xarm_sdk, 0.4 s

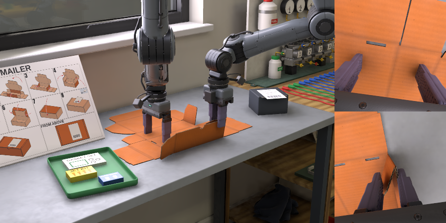R 256 -78 63, 0 0 -100, -98 -20 0, 28. L 360 97 15, 0 0 -100, 98 20 0, 93. Base. Camera -1128 787 659, 85 -42 -32, -44 -90 -1
right.set_servo_cartesian([256.2, -77.9, 62.7, 180.0, 0.2, -78.5])
right.set_gripper_position(250)
left.set_servo_cartesian([360.4, 96.7, 14.7, 179.9, 0.0, 101.5])
left.set_gripper_position(838)
base.move(0.0, 0.0, 0.0)

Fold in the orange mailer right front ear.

right.set_servo_cartesian([257.0, -64.7, 62.1, 180.0, 0.1, -78.5])
right.set_gripper_position(365)
left.set_servo_cartesian([351.4, 95.5, -0.2, 179.9, 0.0, 100.9])
left.set_gripper_position(850)
base.move(0.1, 0.1, 0.0)
